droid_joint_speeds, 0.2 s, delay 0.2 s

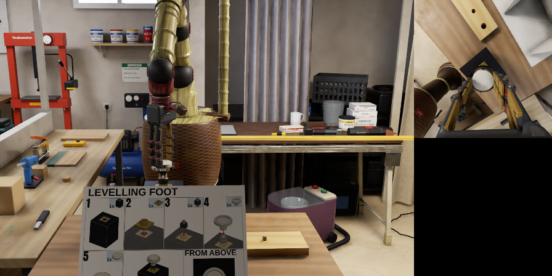R joints -8 24 26 81 0 49 120, 657 90 260, -1 0 -100, 92 -38 -1, 54. Torso joints 411. Camera 1952 456 666, -96 -16 -25, -17 99 0

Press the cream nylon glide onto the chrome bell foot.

[0.00, 0.00, 0.00, 0.00, 0.00, 0.00, 0.00, 0.47, 0.000]
